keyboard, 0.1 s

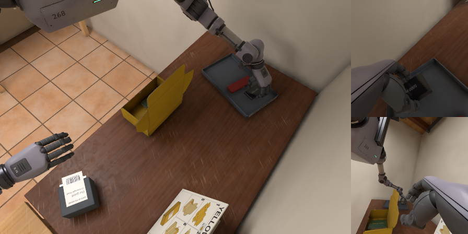R -310 622 253, 40 64 66, 75 -64 17, 40, tips 15 19 125, 23 75 126, 5 74 125, -13 74 122, -34 75 109. L 440 908 662, 0 100 0, -63 0 77, 51, tips 15 -13 124, 23 -79 125, 5 -80 125, -14 -81 122, -34 -73 109. Base. Camera 1769, 4 87 48, 100 -5 0

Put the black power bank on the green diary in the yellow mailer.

R> x1 L> a10 r3 s5 i1 e2 x15
